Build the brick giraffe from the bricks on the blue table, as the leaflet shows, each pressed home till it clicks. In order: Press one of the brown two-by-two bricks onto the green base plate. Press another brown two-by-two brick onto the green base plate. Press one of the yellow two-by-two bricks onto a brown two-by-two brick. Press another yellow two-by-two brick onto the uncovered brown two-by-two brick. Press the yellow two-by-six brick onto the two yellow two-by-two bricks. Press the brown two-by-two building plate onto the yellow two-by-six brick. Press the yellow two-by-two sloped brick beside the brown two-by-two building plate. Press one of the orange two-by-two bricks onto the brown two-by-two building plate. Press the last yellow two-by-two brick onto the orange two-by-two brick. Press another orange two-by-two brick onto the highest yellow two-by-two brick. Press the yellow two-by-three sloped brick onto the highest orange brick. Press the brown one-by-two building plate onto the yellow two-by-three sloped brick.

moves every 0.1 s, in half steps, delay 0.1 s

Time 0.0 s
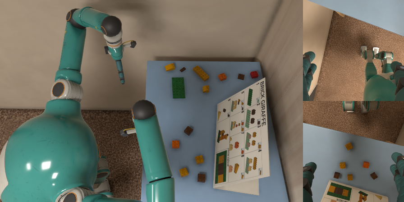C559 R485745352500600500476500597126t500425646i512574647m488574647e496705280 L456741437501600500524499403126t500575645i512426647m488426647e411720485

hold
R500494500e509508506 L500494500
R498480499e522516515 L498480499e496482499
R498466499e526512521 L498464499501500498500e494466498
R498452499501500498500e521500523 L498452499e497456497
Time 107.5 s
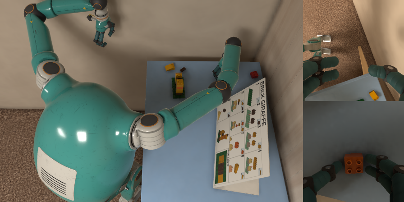C559 R583808471500600500407500464038t500472645i512527647m488527646e557739402 L436762495500600500548500588045t500532629i512470630m488470630e363720494

Rt500505500i500495500m500495500
Rt500505500i500495500m500495500
Rt500499500i500495500m500495500
Rt500506498i500496499m500496499
Rt500518493i500487495m500488496
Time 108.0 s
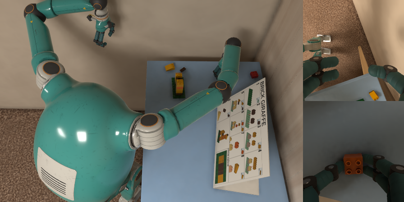C559 R583808471500600500407500464029t500476646i512522647m488522647e557739402 L436762495500600500548500588045t500532629i512470630m488470630e363720494

Rt500530486i500480491m500480492
Rt500531485i500477491m500478491
Ri500476490m500477490
R500496500
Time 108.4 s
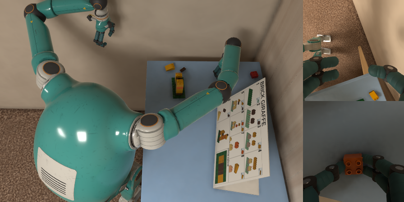C559 R583808471500600500407500464026t500479644i512521646m488521646e557739402 L436762495500600500548500588045t500532629i512470630m488470630e363720494

R496474500
R488450497500502500500
R467436489500506500500
R446434478500510500500e526456456
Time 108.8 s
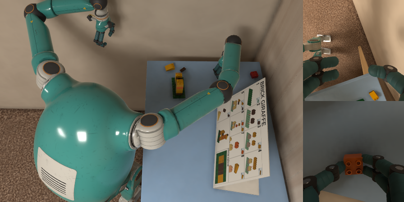C559 R582802471500600500406500465025t500479644i512521646m488521646e558736400 L436762495500600500548500588045t500532629i512470630m488470630e363720494

R431440473500512500500
R420446472500512500500
R415456470499512503500
R414458468499514503500
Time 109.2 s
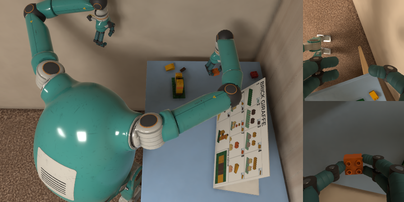C559 R567789465501600500404501473025t500479644i512521646m488521646e563728390 L436762495500600500548500588045t500532629i512470630m488470630e363719494

R411462467500514500500
R409464468500514500500
R409468468499512503500e501480493
R411468467499512503500e498474496
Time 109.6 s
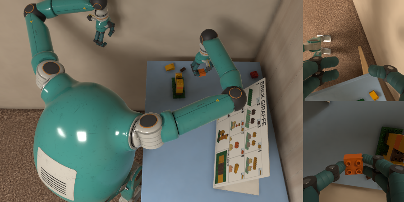C559 R548781458501600501402501483025t500479644i512521646m488521646e565724385 L436762495500600500548500588045t500532629i512470630m488470630e363719494

R416474469498514501500
R423478475498514501500
R438494479499512503500
R456502484501510502500
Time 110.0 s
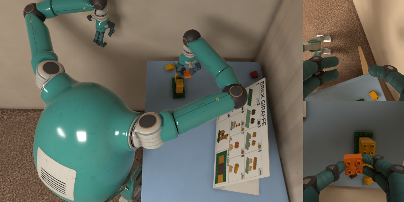C559 R530775451501600500400501493025t500479644i512521646m488521646e565720385 L436762495500600500548500588045t500532629i512470630m488470630e363719494

R476504491500508500500
hold
R499500503498500501500
R501500502
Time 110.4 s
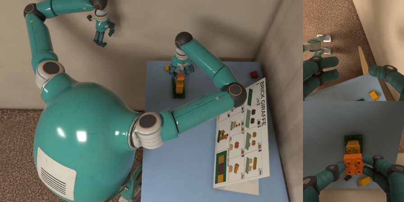C559 R524775449501600500400501499025t500479644i512521646m488521646e564720386 L436762495500600500548500588045t500532629i512470630m488470630e363719494

hold
R501502497501500502500
R501512493502500504500
R503520488501502506500
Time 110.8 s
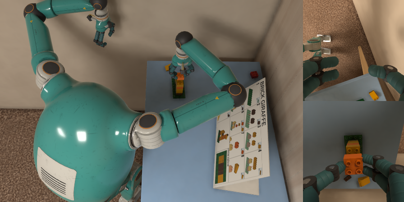C559 R524775449500600500400500498025t500479644i512521646m488521646e564720386 L436762495500600500548500588045t500532629i512470630m488470630e363719494

R503522492
R501516497501500502500
R500510500
hold
